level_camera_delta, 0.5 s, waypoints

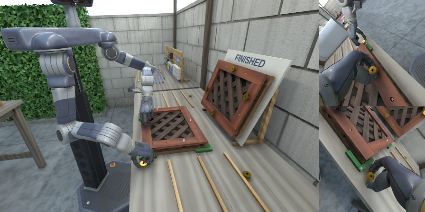R -92 518 503, 0 100 0, 87 0 50, 31, tips 15 24 124, 24 70 125, 6 70 125, -10 40 66, -21 39 59. L -101 464 763, 0 100 1, 6 -1 100, 22, tips 15 -28 124, 24 -65 125, 6 -65 125, -10 -43 56, -22 -42 51. Base. Camera 536, -2 43 90, 100 4 0

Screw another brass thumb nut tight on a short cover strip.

R500500500500501500478t501511498i500493500m500492499r500500498l501500499 L500501500499592500486t499487496i499507498m500506499r500500500l500500500 B500499500
